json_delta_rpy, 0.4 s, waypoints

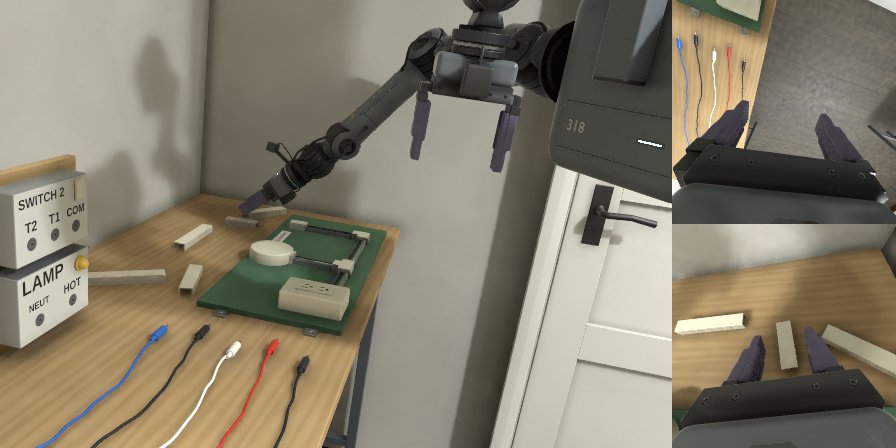R 411 -758 45, 67 -35 -65, -46 -89 0, 56. L 319 -21 334, 1 -3 -100, -91 42 -2, 94. Base. Camera 731 614 451, -36 -89 -29, -93 34 12

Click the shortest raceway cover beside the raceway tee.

{"right": {"position": {"x": 15.2, "y": -6.9, "z": -33.5}, "rotation": {"roll": 0.4, "pitch": 0.3, "yaw": 0.5}, "grip": 0.43}, "base": {"forward": 0.2, "left": -0.1, "turn_left": 0.0}}
